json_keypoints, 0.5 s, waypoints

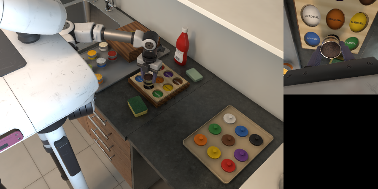R 643 83 81, 0 0 -100, 35 -94 0, 51. Base. Camera 52 -574 951, 43 51 -75, 77 -63 1
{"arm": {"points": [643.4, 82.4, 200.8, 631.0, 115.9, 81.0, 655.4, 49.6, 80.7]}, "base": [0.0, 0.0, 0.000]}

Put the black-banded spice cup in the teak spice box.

{"arm": {"points": [642.7, 76.7, 199.9, 632.2, 105.1, 79.9, 653.2, 48.2, 79.9]}}
